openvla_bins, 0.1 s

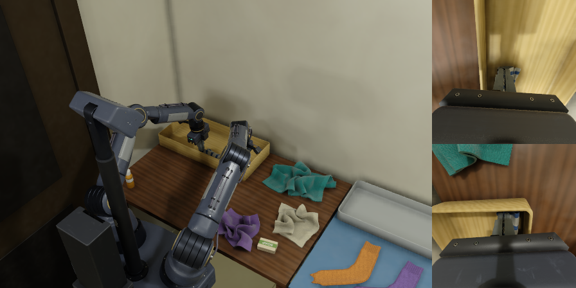R 126 95 1997, 13 71 70, -56 63 -54, 2. L -69 17 2102, 11 71 70, 56 -63 54, 2. Base. Camera 1376, -5 -78 -63

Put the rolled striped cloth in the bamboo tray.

129 127 129 127 128 129 0 129 127 130 127 127 129 0 128 128 128
